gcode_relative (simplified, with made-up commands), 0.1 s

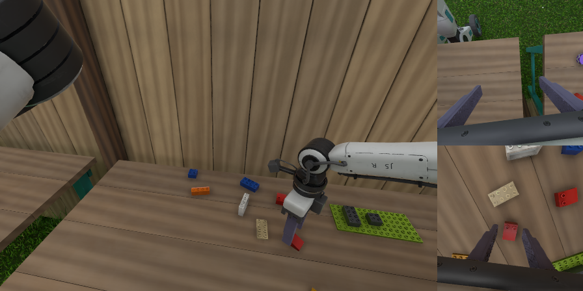R 516 -157 41, 0 0 -100, 80 -59 0, 54. L 329 501 256, 0 0 -100, 0 100 0, 128. Base. Camera 158 9 552, 83 9 -56, 11 -99 0

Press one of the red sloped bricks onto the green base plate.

T1 G91 G1 X0.1 Y0.1 Z-7.4 A0.0 B0.0 C0.0 S14.5
